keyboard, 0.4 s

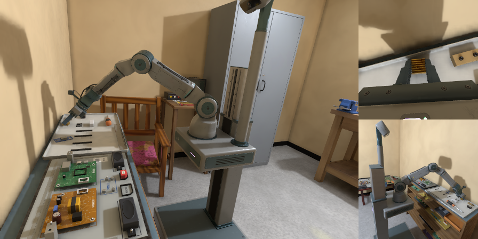R -602 392 1044, -67 73 -12, -19 -1 98, 29. Base. Camera 417, 3 30 95, 100 -9 0

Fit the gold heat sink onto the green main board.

> d2 r41 s4 q1 x10
